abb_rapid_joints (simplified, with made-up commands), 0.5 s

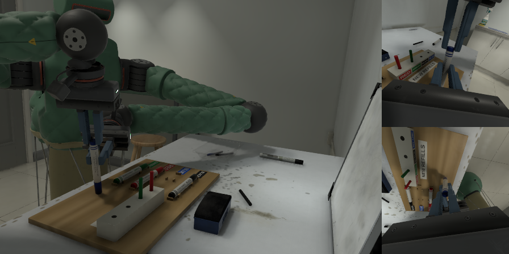R joints 97 35 -88 99 111 -95 94, 741 -72 156, -22 11 -97, -47 -88 1, 14. L joints 76 35 -87 129 3 -68 -99, 723 -63 103, 87 -43 -24, -44 -90 0, 15. Torso joints 454. Base. Camera 1359 -172 320, -86 46 -22, 46 89 5
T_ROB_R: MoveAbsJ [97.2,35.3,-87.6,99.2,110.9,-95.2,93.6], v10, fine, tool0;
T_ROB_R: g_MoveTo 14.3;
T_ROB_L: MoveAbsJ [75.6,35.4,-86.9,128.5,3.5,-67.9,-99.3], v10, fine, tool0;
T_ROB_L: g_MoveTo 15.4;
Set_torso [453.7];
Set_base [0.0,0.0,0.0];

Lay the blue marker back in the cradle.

T_ROB_R: MoveAbsJ [97.3,35.5,-87.5,99.4,110.8,-95.2,93.8], v10, fine, tool0;
T_ROB_R: g_MoveTo 26.3;
T_ROB_L: MoveAbsJ [75.5,35.4,-86.9,128.5,3.0,-68.0,-99.3], v10, fine, tool0;
T_ROB_L: g_MoveTo 0.4;
